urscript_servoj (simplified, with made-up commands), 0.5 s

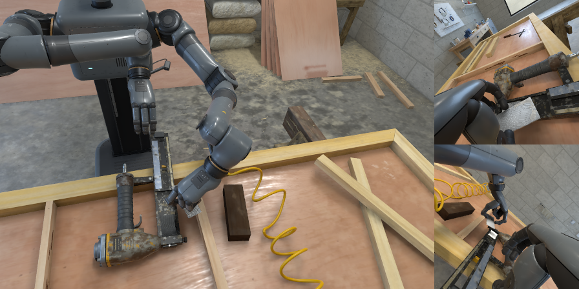R joints 101 32 -73 114 -126 102 -81, 439 88 913, 26 -7 -96, 97 -2 26, 45, tips 17 16 123, 26 77 124, 6 78 124, -15 78 121. L joints 58 39 -30 70 86 -81 -34, 681 156 839, -9 -7 -99, -42 90 -2, 20, tips 17 -21 108, 26 -71 109, 6 -45 65, -13 -42 58. Torso joints 496. Camera 1089 63 1512, -64 25 -72, 28 96 9
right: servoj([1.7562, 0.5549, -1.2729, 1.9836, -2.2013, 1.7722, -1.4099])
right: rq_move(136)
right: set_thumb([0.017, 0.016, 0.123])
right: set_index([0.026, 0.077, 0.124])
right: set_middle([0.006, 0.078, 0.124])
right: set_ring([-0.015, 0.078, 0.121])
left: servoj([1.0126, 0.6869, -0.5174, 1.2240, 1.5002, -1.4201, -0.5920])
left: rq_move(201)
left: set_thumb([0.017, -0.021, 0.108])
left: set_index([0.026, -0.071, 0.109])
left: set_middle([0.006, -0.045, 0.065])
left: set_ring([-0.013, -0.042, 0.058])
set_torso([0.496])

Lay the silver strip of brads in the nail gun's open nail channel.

right: servoj([1.8944, 0.3868, -1.4132, 1.9375, -2.1526, 1.7621, -1.2075])
right: set_middle([0.006, 0.078, 0.125])
right: set_ring([-0.016, 0.078, 0.121])
left: servoj([1.1319, 0.5348, -0.5531, 0.9687, 1.5952, -1.5410, -0.9227])
left: rq_move(242)
left: set_thumb([0.018, -0.024, 0.106])
left: set_index([0.026, -0.066, 0.108])
left: set_ring([-0.013, -0.041, 0.059])
set_torso([0.497])
